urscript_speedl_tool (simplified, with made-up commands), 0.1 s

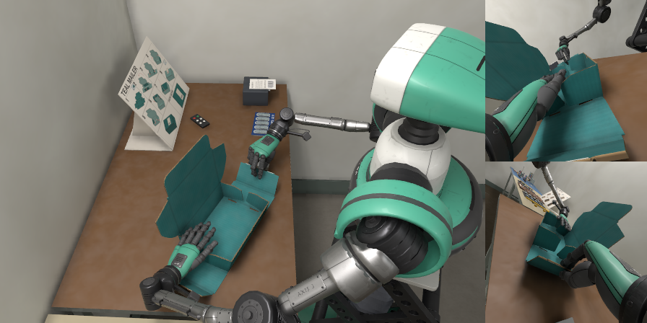R 37 973 912, -28 89 -36, -56 -45 -69, 0, tips 15 39 124, 25 49 125, 6 53 125, -10 40 61, -21 40 55. L -135 1018 604, 33 85 41, -28 50 -82, 28, tips 55 -104 74, 26 -140 101, 4 -153 102, -17 -144 97, -39 -123 85. Base. Camera 1028, -1 71 71, 100 2 0

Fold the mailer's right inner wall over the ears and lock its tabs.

right: speedl(in_tool([0.008, 0.065, -0.043, 0.28, -0.02, 0.00]), a=5)
right: rq_move(253)
right: set_thumb([0.000, 0.000, 0.000])
right: set_index([0.000, 0.000, 0.000])
right: set_middle([0.000, 0.000, 0.000])
right: set_ring([0.000, 0.000, 0.000])
right: set_little([-0.003, 0.002, -0.013])
left: speedl(in_tool([0.000, 0.000, 0.000, 0.00, 0.00, 0.00]), a=5)
left: rq_move(182)
left: set_thumb([0.000, 0.000, 0.000])
left: set_index([0.000, 0.000, 0.000])
left: set_middle([0.000, 0.000, 0.000])
left: set_ring([0.000, 0.000, 0.000])
left: set_little([0.000, 0.000, 0.000])
set_base([0.000, 0.000, 0.00])
